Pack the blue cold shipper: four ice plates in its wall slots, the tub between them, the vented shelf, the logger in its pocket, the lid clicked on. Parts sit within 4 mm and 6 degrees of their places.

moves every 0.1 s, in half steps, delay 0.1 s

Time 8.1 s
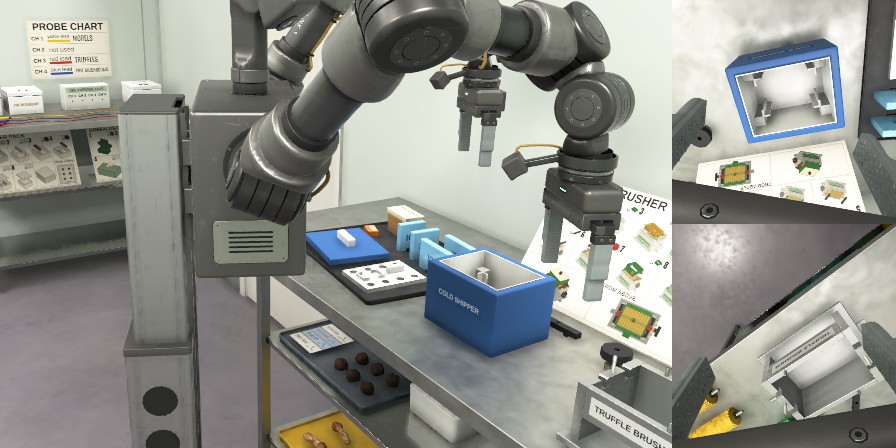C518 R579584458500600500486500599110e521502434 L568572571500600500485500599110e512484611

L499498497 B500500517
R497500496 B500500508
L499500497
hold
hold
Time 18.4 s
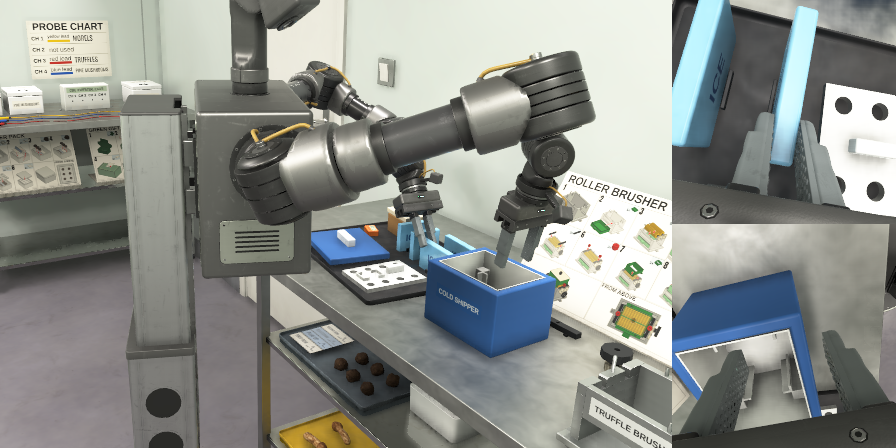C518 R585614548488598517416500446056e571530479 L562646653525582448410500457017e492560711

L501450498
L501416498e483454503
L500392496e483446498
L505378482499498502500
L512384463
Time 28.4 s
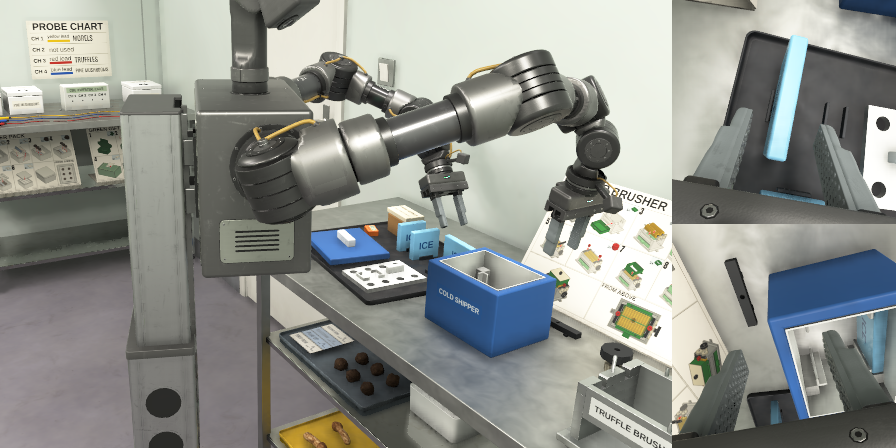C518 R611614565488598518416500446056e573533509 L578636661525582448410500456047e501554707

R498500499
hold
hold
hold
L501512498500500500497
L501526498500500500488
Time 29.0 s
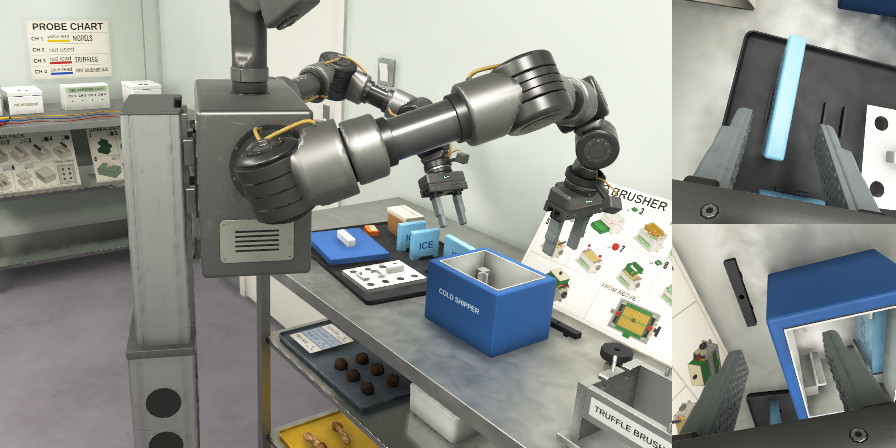C518 R611614565488598518416500446056e573533509 L577636661525582448410500456047e501553707

L500536500
L500540500500500500483
L500536500
L498528499
L498514499
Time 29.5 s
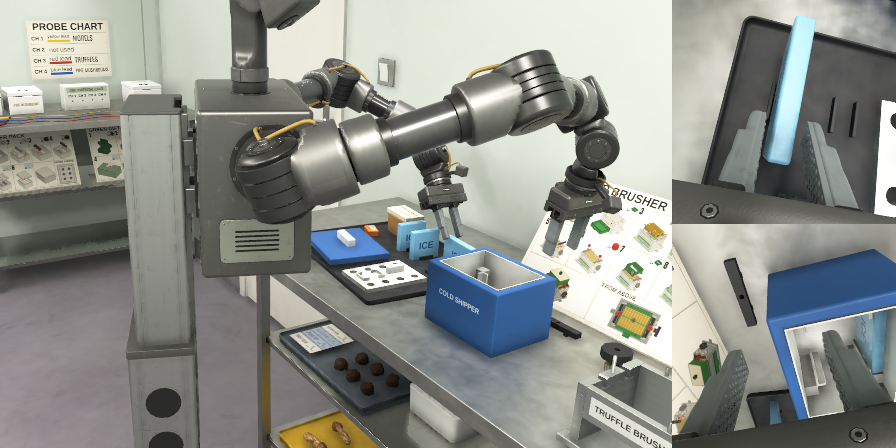C518 R611614565488598518416500446056e573533509 L577645661525582448410499456028e503558706

hold
hold
L500500500500500500472
hold
hold
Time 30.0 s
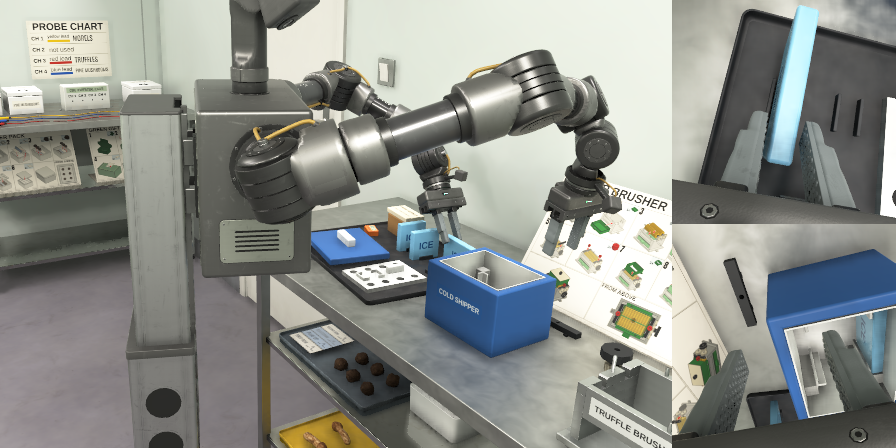C518 R611614565489598518416500446056e573533509 L577647661525582448410499456018e503559706

hold
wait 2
L500478500
L500454500
L501420498
L500396496e481444502
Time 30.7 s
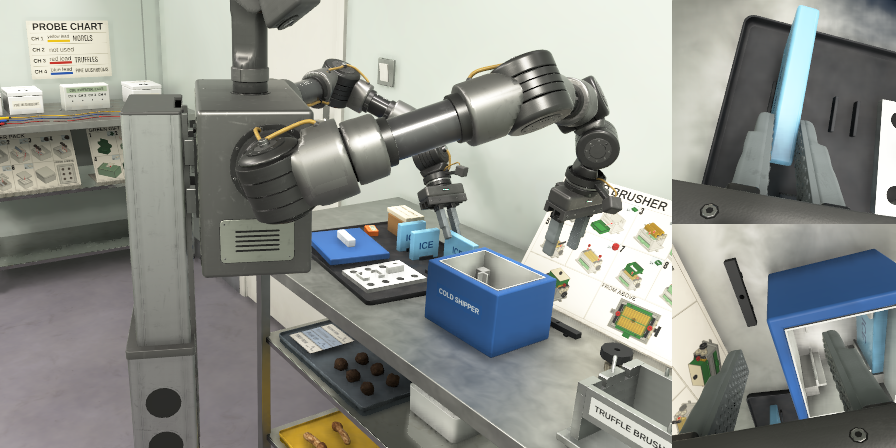C518 R611614565488598518416500446056e573533509 L577642661525582448410500456017e502557706

L505382487e482440500
L510384471500498500500e493442492
L523402442e516452481
L534424414500496500500e538460470
L539442396500496500500e550468463
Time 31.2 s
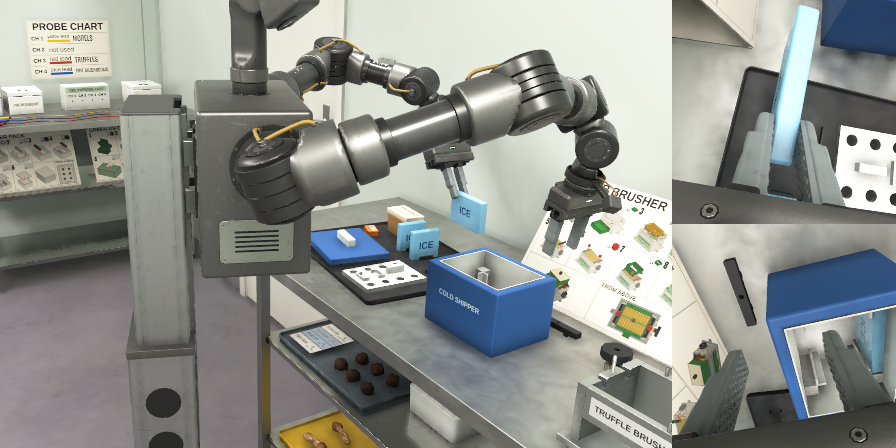C518 R611614565489598518416500446056e573533509 L580614655526582449411500455017e501543705

L539448387498494499500e553468457
L530462383498494499500
L522474381498494499500
L515488378498494499500
R500500500 L510498379498494499500
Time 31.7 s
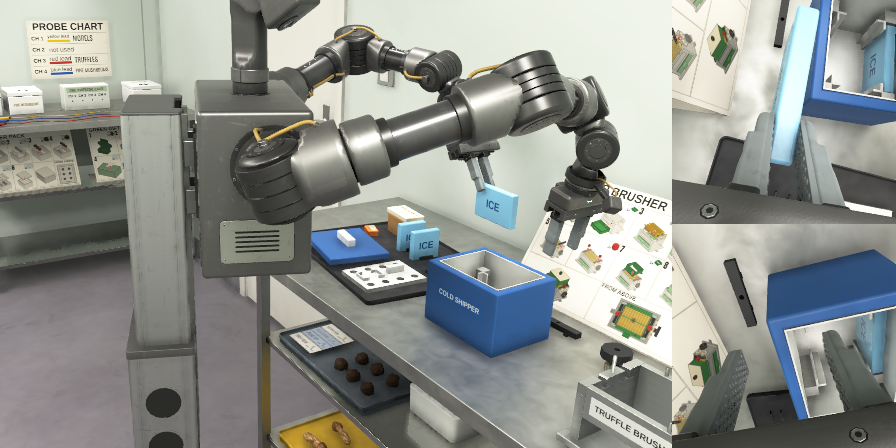C518 R611614565488598518416500446056e573533509 L588603628528582450413500451017e515535693

L503508383500496500500
L498512394500496500500e552494441
L497512418498496499500e538494452
L496508446e525500468
L497502476
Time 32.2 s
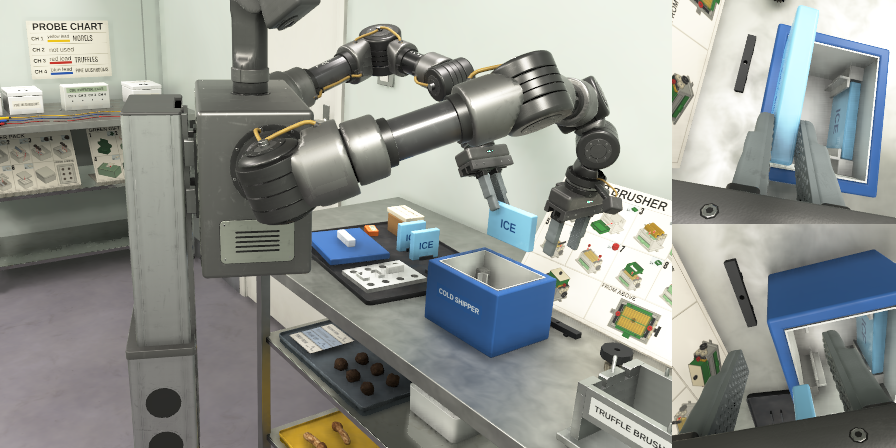C518 R611614565488598518416500446056e573533509 L589604598530582452416500446017e529534678

hold
L499500502
hold
L500502500
L500514500505500503500
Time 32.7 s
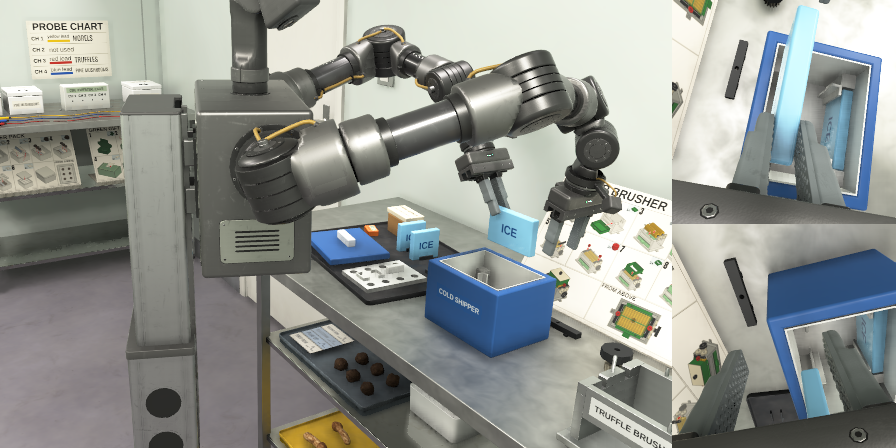C518 R611614565488598518416500446056e573533509 L589605593531582451416500446017e531534676

R496500503 L500528500509498505500
R490506515 L504542500511500505500
R480512530 L505550503509500505500
R471516544 L505548503505500503500
R465516552 L503542504
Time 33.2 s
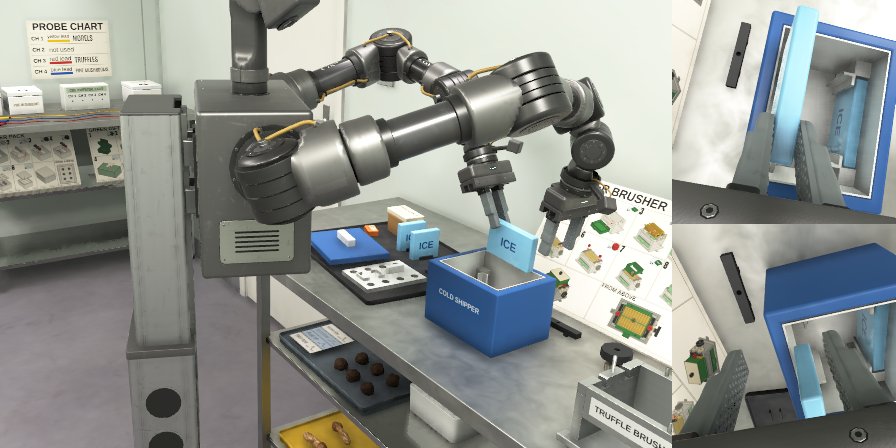C518 R609615568489598518416500446056e573534510 L589614593528586457416500446017e535536671

R464518553 L501532503500500500500
R465522552 L500526500
R472534542 L502516496498500499500
R481540529 L504512496496500498500
R487544516500500500500 L501512498494500495500
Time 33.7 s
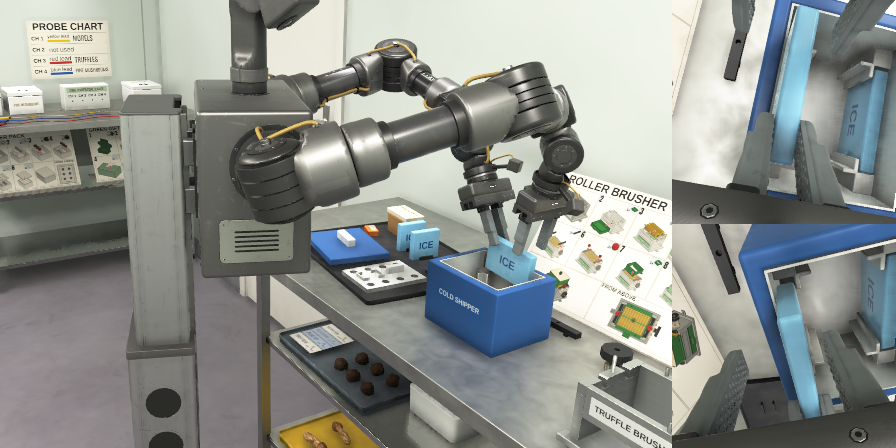C518 R600621581489598518416500446056e573538518 L590622593527587458416500446017e537542671

R494540508 L498514504492500494500
R498538504 L495520506490500493500
R498532504 L495526506492500494500
R499520502 L498516504495500497500
L499504502
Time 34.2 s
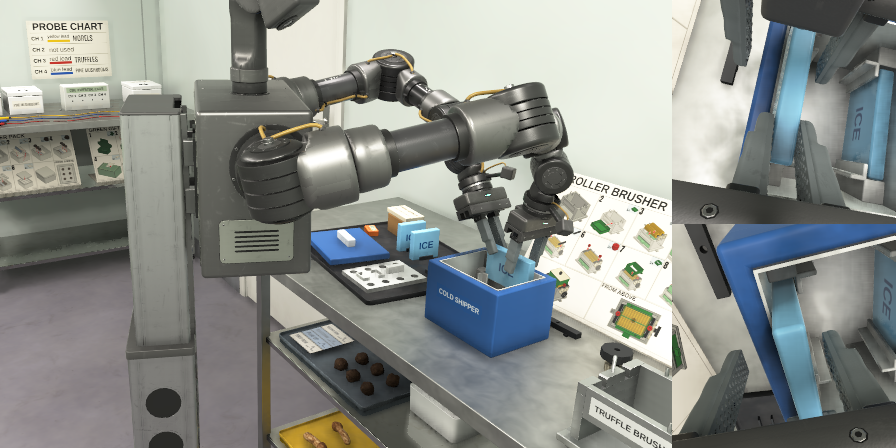C518 R599632584489598518416500446056e574546520 L589627594531582452416501446017e535549676

hold
R499498497500500500477
R500500500
hold
hold
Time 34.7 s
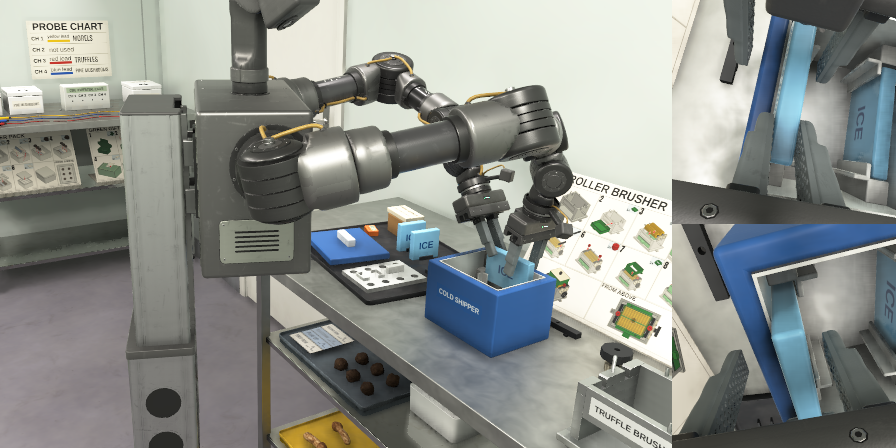C518 R599633584489598518416500446056e574546520 L589628594531582452416500446017e535550676

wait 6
R498498499
hold
L498498499499500497500
hold
hold
L499498497501500498511
hold
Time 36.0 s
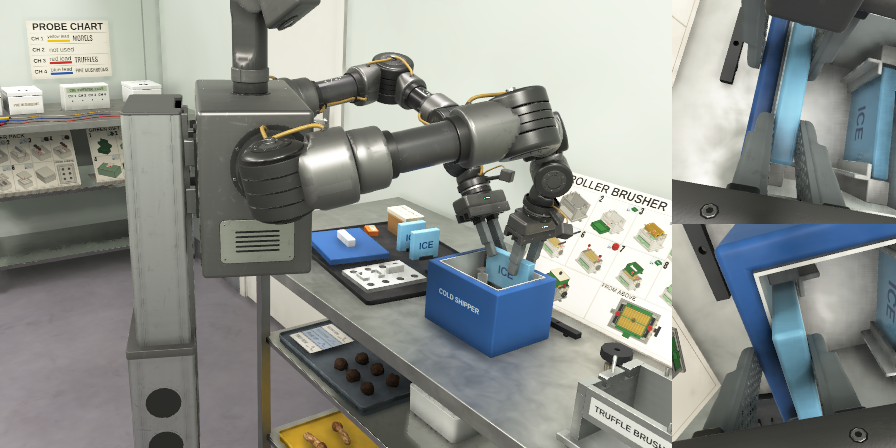C518 R599633584489598518416500446035e574546520 L589628594531582451416500445017e535550677

hold
hold
R499500497 L499498502
R499512497 L494488508
R499528497 L490476515
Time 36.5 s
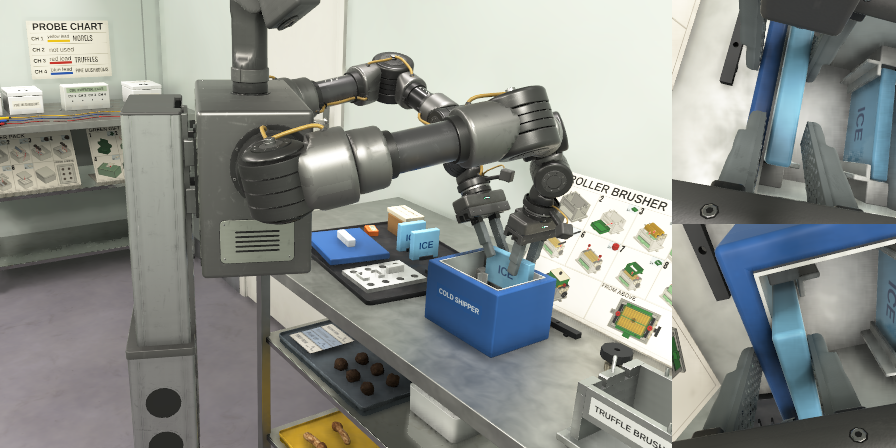C518 R599633584489598518416500446035e574546520 L589628594532582452416500446028e535550676

R498542499e503520504 L487468521e480472517
R496550498 L489466521
R496552498 L488468519
R496552498 L489472517
R496546498 L495482511
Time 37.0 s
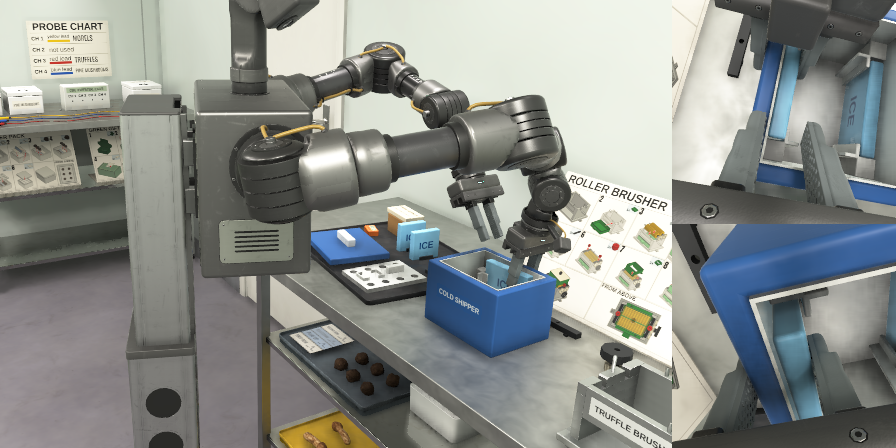C518 R599641584489598518416500446036e575551521 L586620599532581452416501445028e530544681

R496536498 L498494504
R496524498
hold
hold
hold
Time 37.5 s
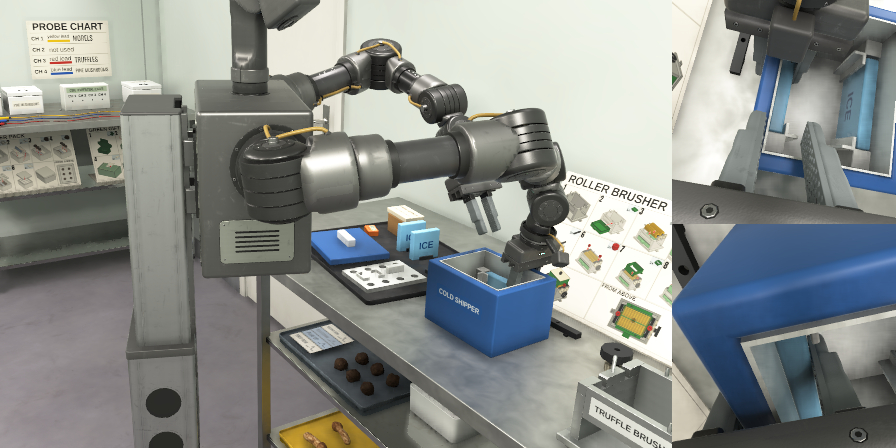C518 R599647584489598518416500446036e575555522 L586618600532582452416500445028e529542682

R496508498500500500521 L499500520504502502510
L496500543508502506530
L494502573515504510500
R500500500 L491502597519504512535
R502478501 L485504614522504514500e471468517
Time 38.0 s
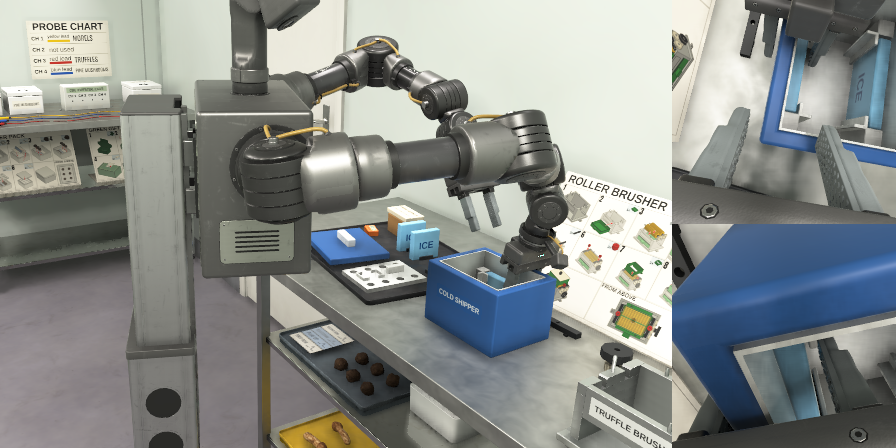C518 R598648584488598517416500446055e575556522 L585618609528585456415500447057e526540684

R500454500 L478506623526506515521
R500432500 L472508622526506515500
R500416500 L465512623526506515506
R500410500 L456516619526506515500
R500408496 L446520616526506515500e474498520
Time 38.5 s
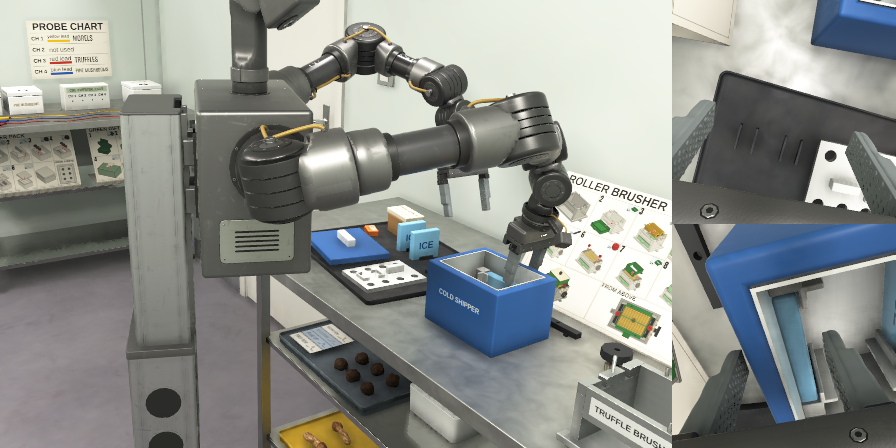C518 R599637584489598518416500446057e574547520 L580620637516595472413500451098e518534689

R496416473498500499500 L440526609525504513500e471508526
R494426445496500498500 L437532603525504513500e471522530
R491440411495500497500e497442418 L444544588521504511500e479530528
R490454387495500497500e497450400 L457554568518504509500
R489460376493500496500e492456391 L475554541
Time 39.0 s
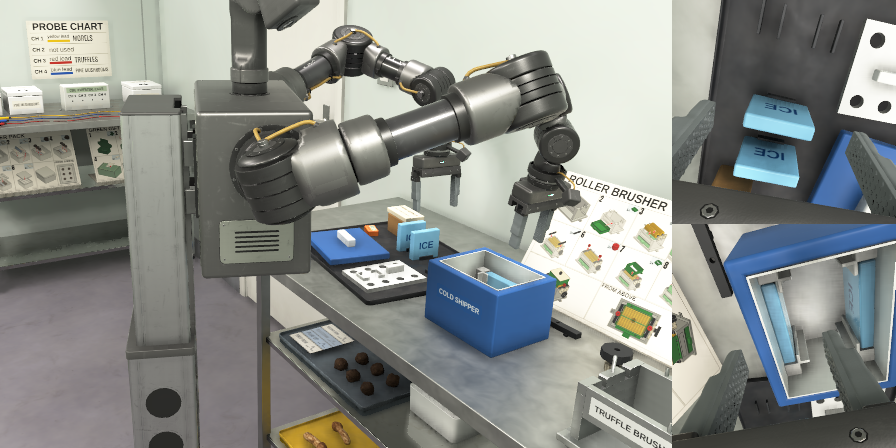C518 R598614573491598515416500446057e572532509 L564628669503600495411500455098e511537697

R490464374493500496500e486462394 L490544515505502503500
R490464374493500496500 L499524502
R486466377493500496500 L500508500
R486466372491500495500
R487468375491500495500
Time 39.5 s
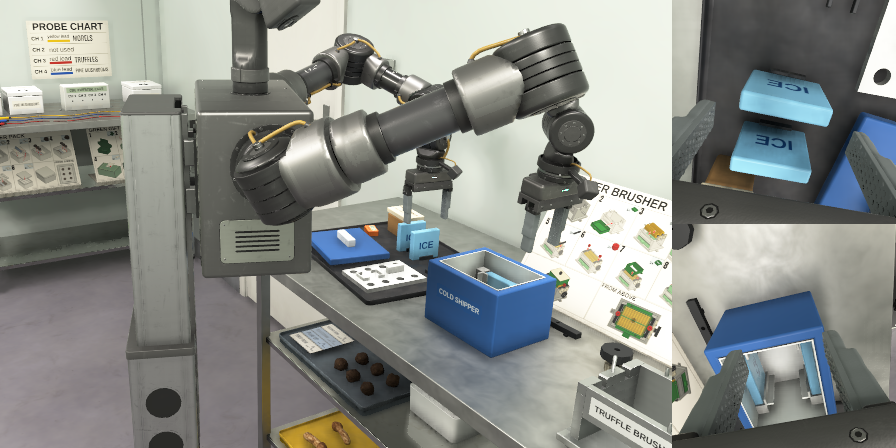C518 R595605544494599511416501446057e568522480 L561637674500600500410500457098e511542698

R489470376491500495500e451462415
R490472374492500498500e442458419
R487472379493500496500e445472423
R488476391493500496500e453488429
R491482415495500497500
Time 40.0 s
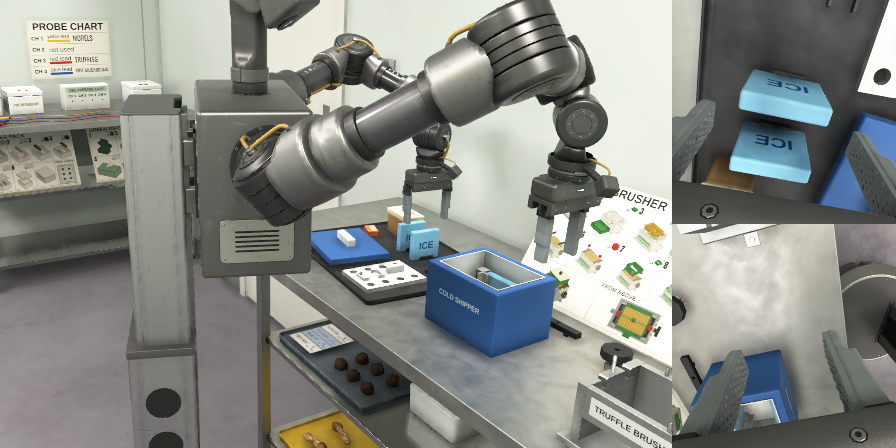C518 R591596508499600503416501446057e555514457 L561637674500600500410500457098e511542698

R495488444496500500500
R498494472496500500500
R501498494
hold
hold
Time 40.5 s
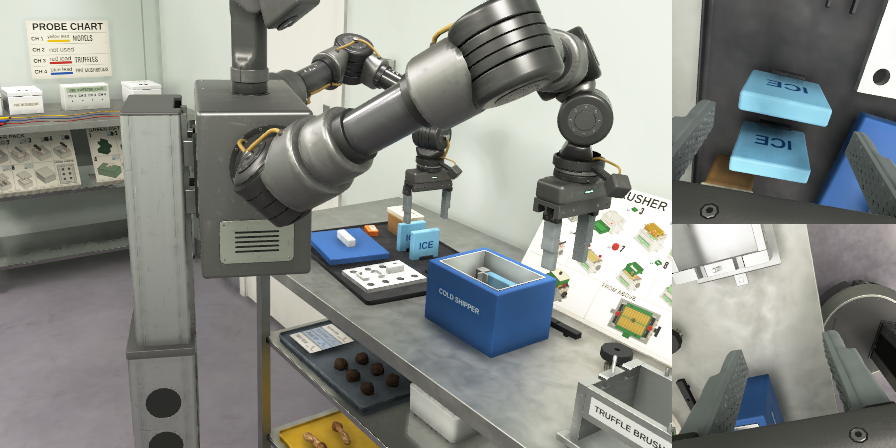C518 R589593494500600500416500446057e549513448 L561637674500600500410500457098e511542698

hold
hold
hold
R502500501
hold
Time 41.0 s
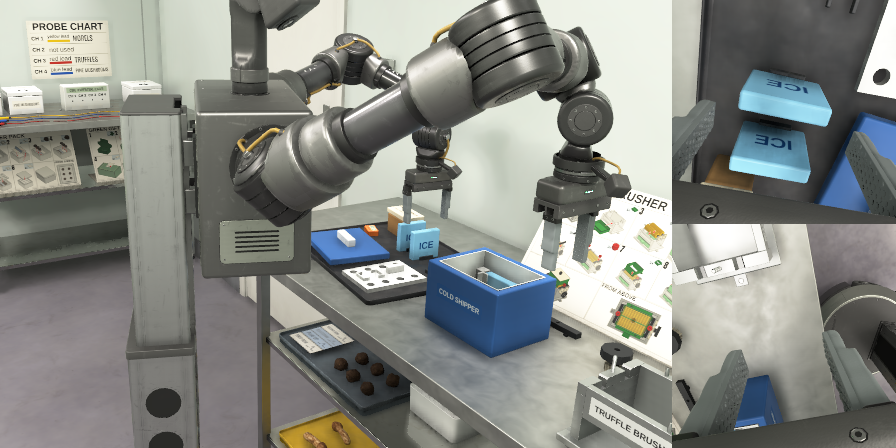C518 R589593495500600500416500446057e549513449 L561637674500600500410500457098e511542698

hold
hold
L499518497500498500497
L499536497
R500500500 L498542499e507536504
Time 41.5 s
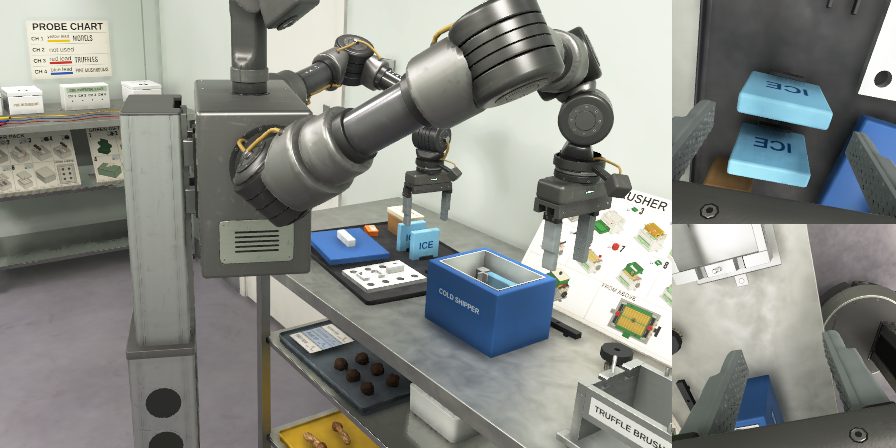C518 R590593495500600500416500446057e549513449 L561638674500600500410500456098e512542698

L502536501500500500493e504538506
L500522500e503524504
Le502510501
L498500499
L498500499500500500460
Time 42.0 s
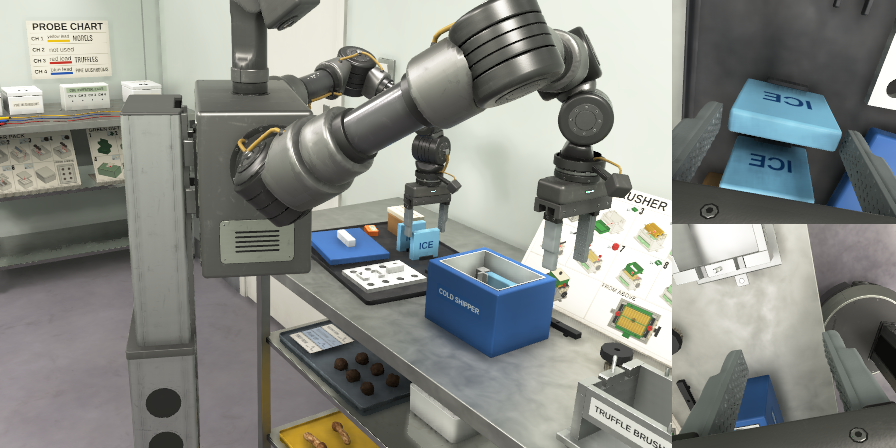C518 R590593495500600500416500446057e549513449 L561646674500600500410500456088e513549699

L500500500500500500460
L500500500500500500460
L502500501501500498490
L502500501501500498490
L500500500500500500490
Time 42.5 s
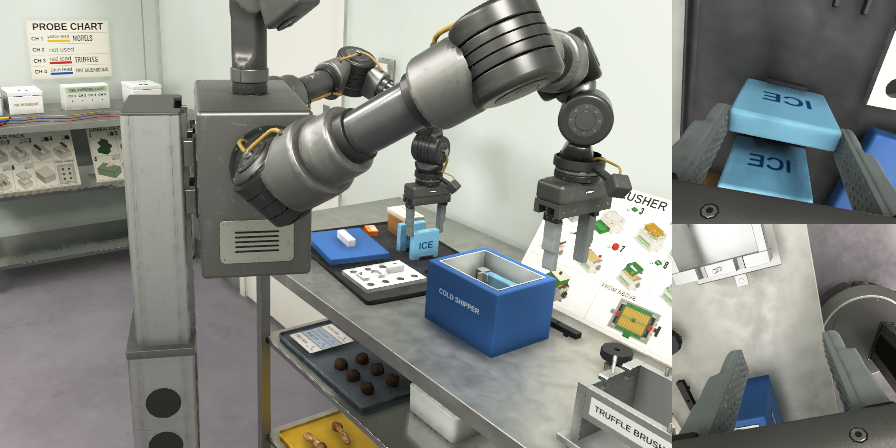C518 R589593495500600500416500446057e549513449 L561646674500600500410500456077e513549699

L500500500
hold
hold
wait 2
L500478500
L500454500
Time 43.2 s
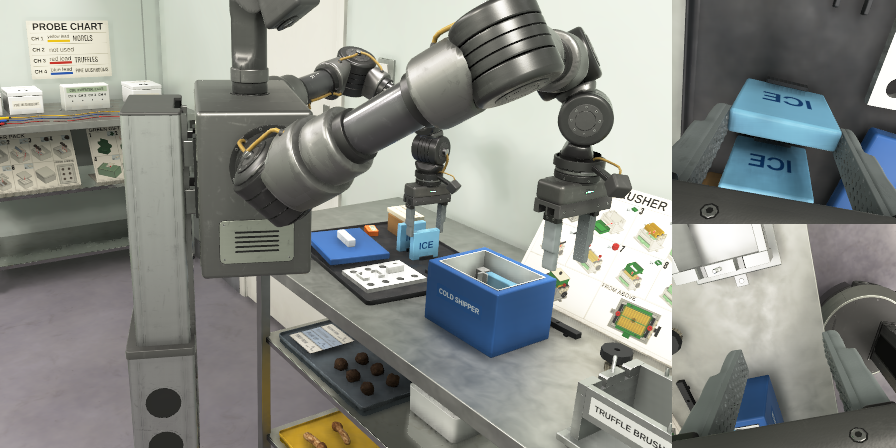C518 R590593495500600500416500446057e549513449 L561646674500600500410500456077e513549699

L500422500
L499398497
L504384484
L510388467e500418469
L520412434500498500500e523422451
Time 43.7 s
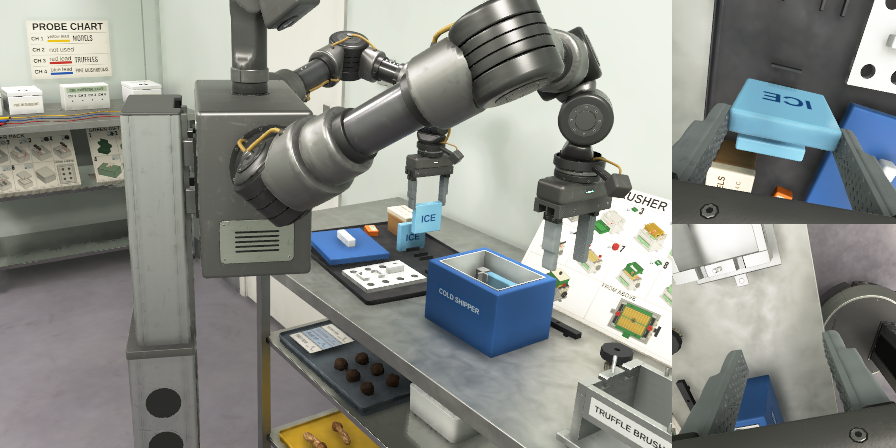C518 R590593495500600500416500446057e549513449 L561628674500600500410500456077e509538698

L529434403500496500500e542438438
L533454387e553446426
L535460383500496500500e554452420
L535466383500496500500e554468420
L535470381e553478417
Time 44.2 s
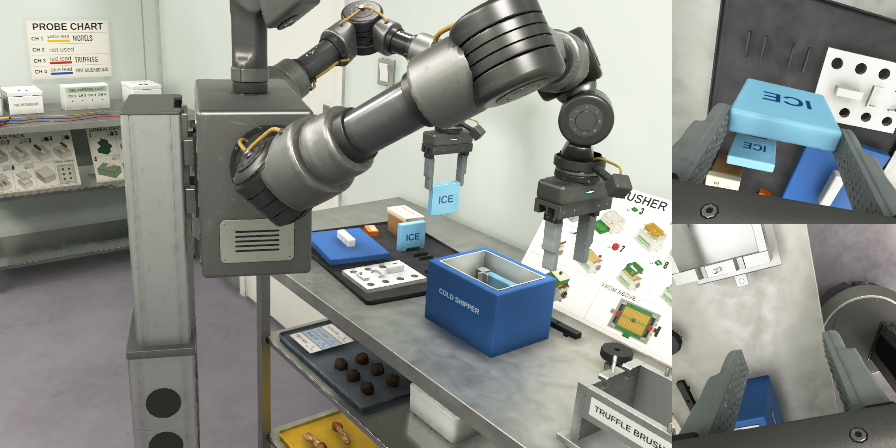C518 R590593494500600500416500446057e549513449 L568608649500600501412500453077e519521681

L534476380500496500500e553484413
L534482380e551490409
L535488379498496499500e551496405
L537494378498496499500e546500400
L536498379
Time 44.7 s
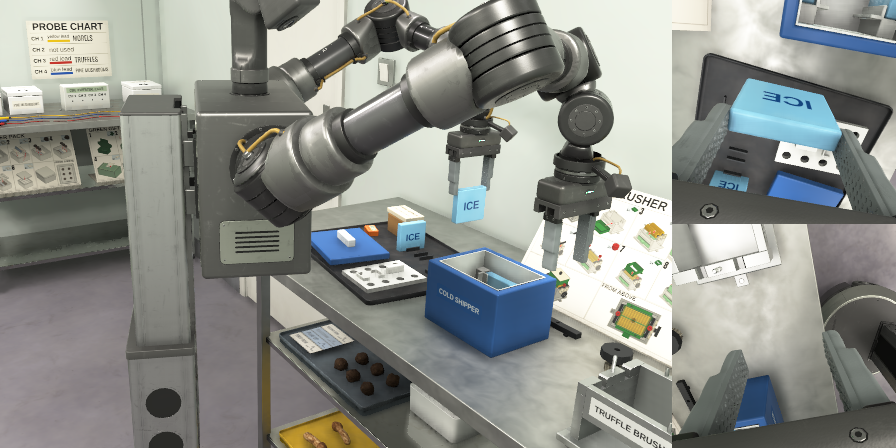C518 R590593495500600500416500446057e549513449 L576602620500600501413500451077e533517657

L535502379500496500500
L534504380
L535508379500496500500
L534510385
L530510396499498497500
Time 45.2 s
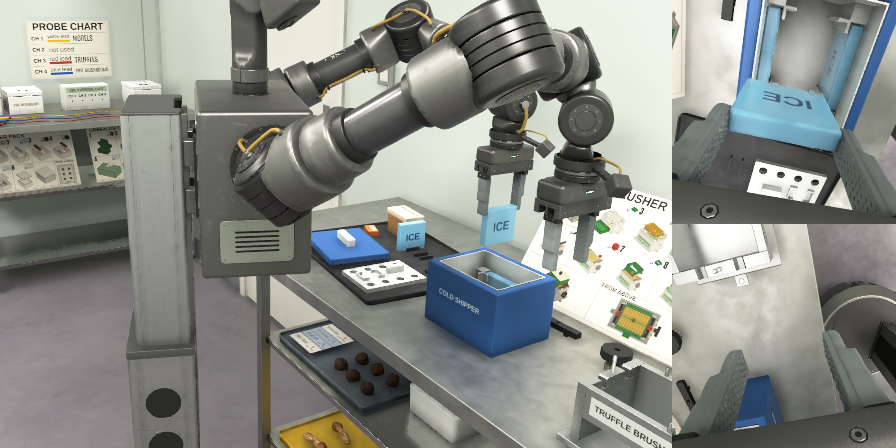C518 R590593495500600500416500446057e549513449 L587603584499600501415500447077e542521626

L524508422499498497500
L515506449
L507502477
hold
hold
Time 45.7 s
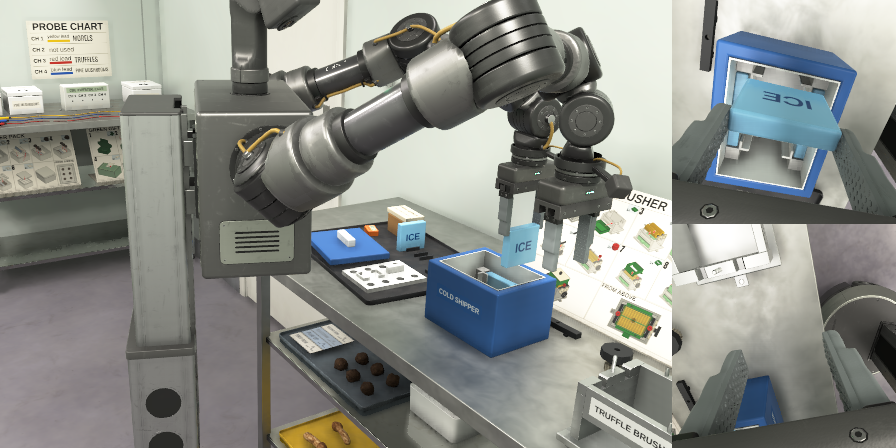C518 R590593494500600500416500446057e549513449 L592605566500600500416500446077e543526605

hold
hold
hold
L498514499503498495500
L496530498508498488500
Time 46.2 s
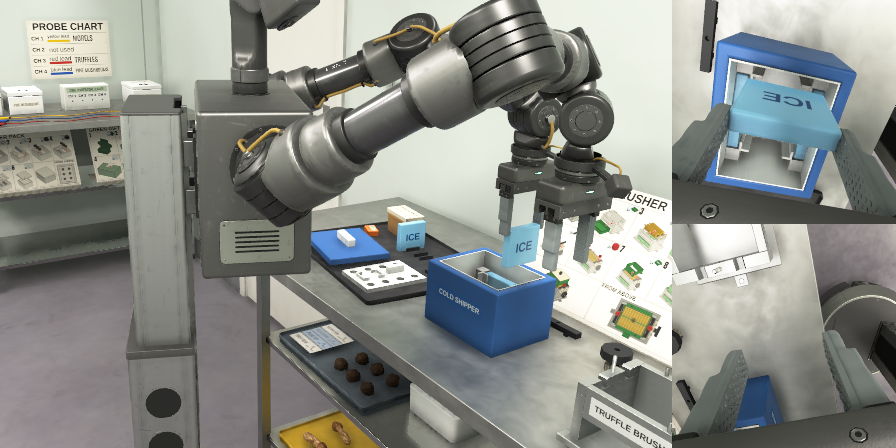C518 R590593494500600500416500446057e549513449 L592605566501600500416501446077e543526605

L496546498510500485500
L496554494510500485500
L499554493505500489500
L498548495503500495500
L501538498
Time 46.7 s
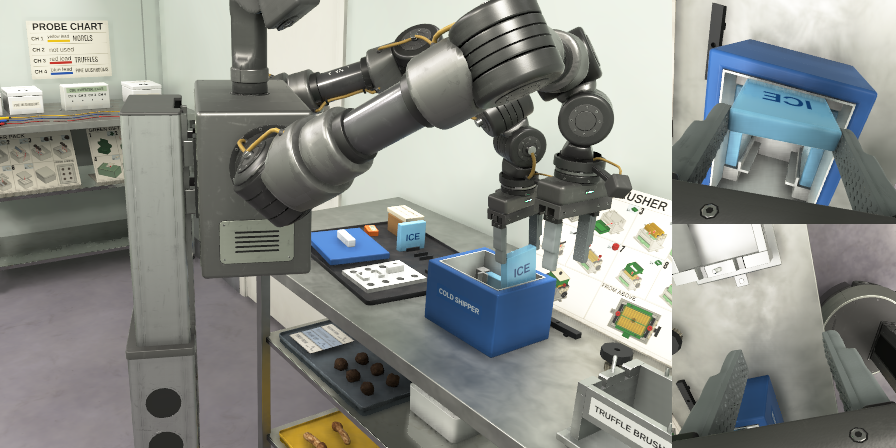C518 R590593494500600500416500446057e549513449 L591618564512599507417514446077e545531605

L500526500
L496516498499500502500
L493510496498500504500
L498510499494500508500
L505512503491500513500
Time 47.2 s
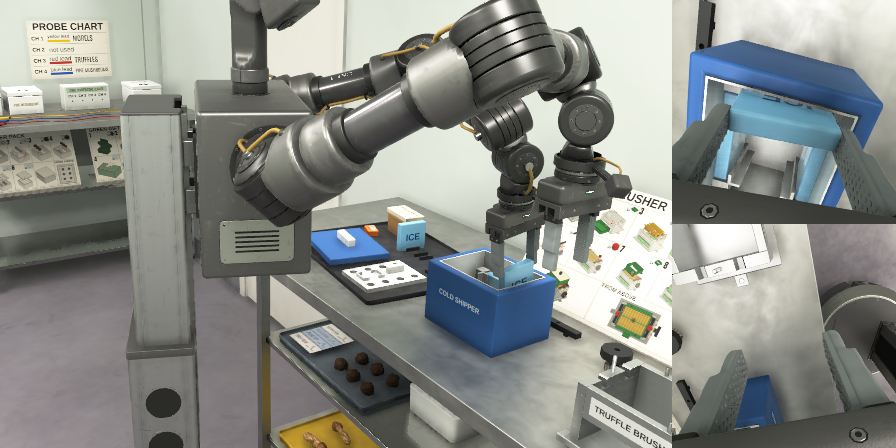C518 R590593494500600500416500446057e549513449 L591624564510599507417512446077e547535605

L508522506490500515500
L508532506491500513500
L504544504
L501550503
L499548502
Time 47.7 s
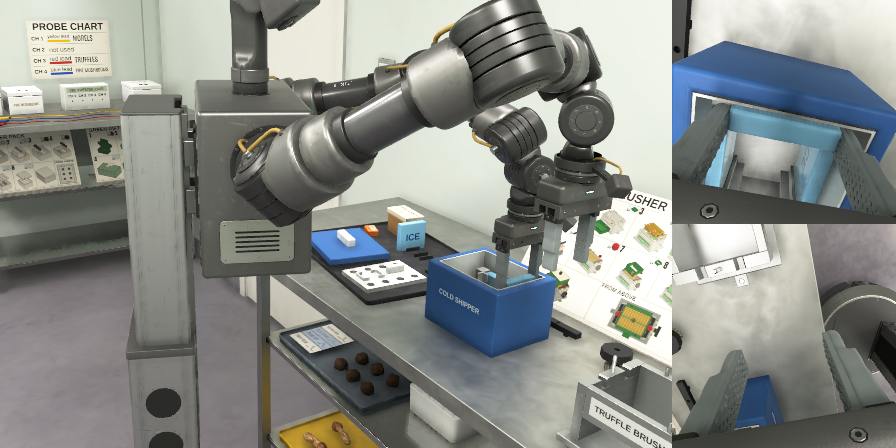C518 R590593494500600500416500446057e549513449 L593632565500600500416500445077e549542606

L499538502
L500520500
hold
hold
hold
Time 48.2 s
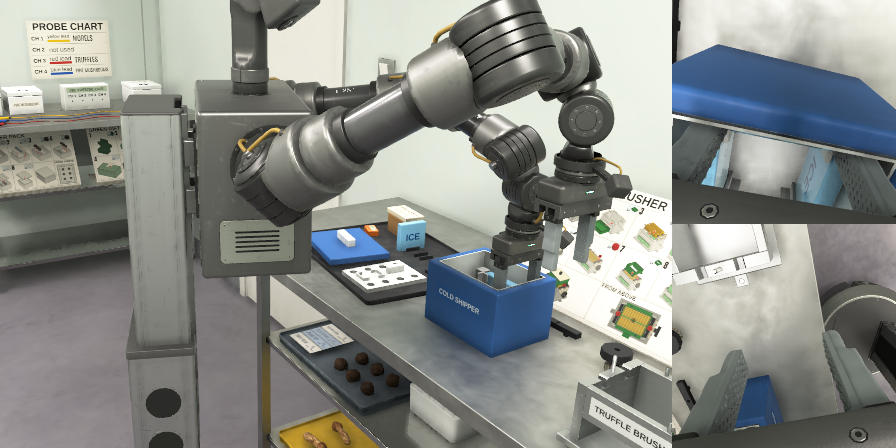C518 R590593495500600500416500446057e549513449 L593639565500600500416500445077e550548606

L500500500500500500510
L500500500500500500508
hold
hold
L499488502
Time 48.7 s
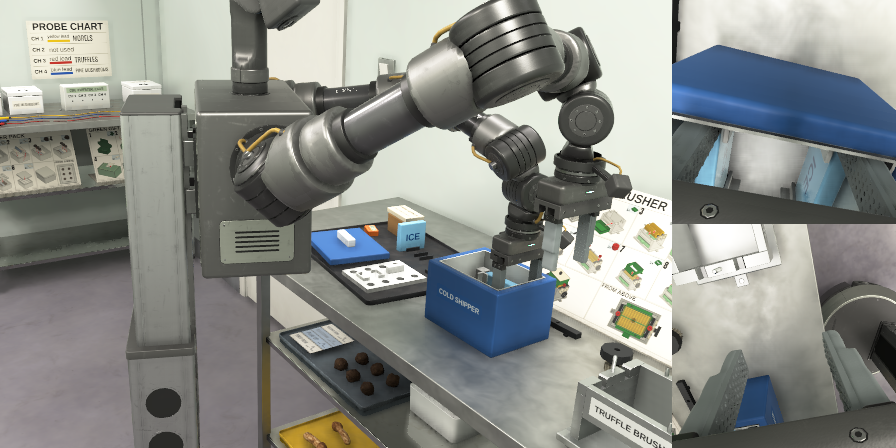C518 R590593495500600500416500446057e549513449 L593639565500600500416500445085e550548606

L499470502
L499442502
L497414505
L490414533500500500503
L477440571499502502500
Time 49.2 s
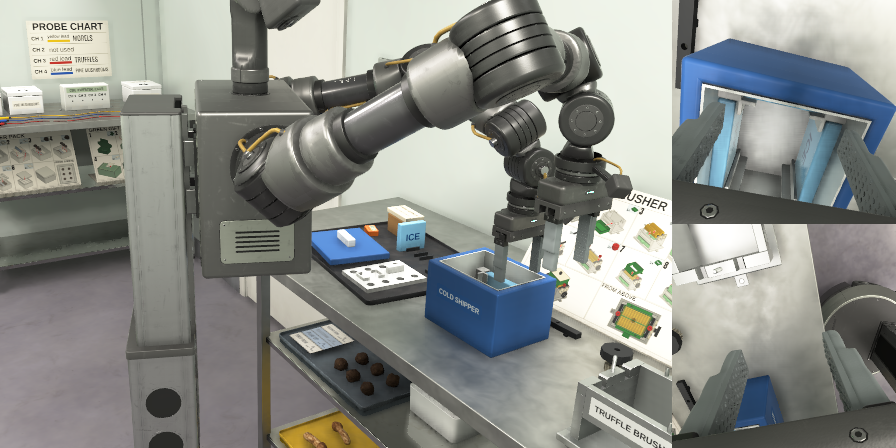C518 R590593494500600500416500446057e549513449 L593628566500600500416500445085e548540607

L467468604499504502506
L465488619
L461498621500504500500
L461500617e473482614
L461502617502504501504e466484611
